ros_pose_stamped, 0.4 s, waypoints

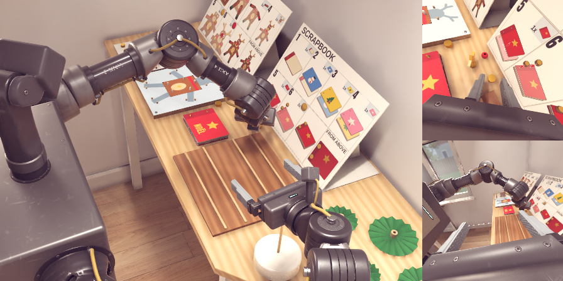R 461 -104 320, -3 98 -19, 100 4 3, 110. L 703 324 52, 43 54 -73, 79 -62 0, 34. Camera 59 -712 1078, 31 66 -68, 91 -42 1
right_pose: {position: {x: 0.4610, y: -0.1040, z: 0.3196}, orientation: {x: -0.529, y: -0.561, z: -0.450, w: 0.451}}
right_gripper: {position: 0.1100}
left_pose: {position: {x: 0.7030, y: 0.3235, z: 0.0521}, orientation: {x: -0.835, y: -0.408, z: -0.333, w: 0.160}}
left_gripper: {position: 0.0342}

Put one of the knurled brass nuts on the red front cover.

right_pose: {position: {x: 0.4605, y: -0.1035, z: 0.3199}, orientation: {x: -0.528, y: -0.562, z: -0.450, w: 0.451}}
left_pose: {position: {x: 0.7147, y: 0.3360, z: 0.0186}, orientation: {x: -0.830, y: -0.403, z: -0.347, w: 0.168}}
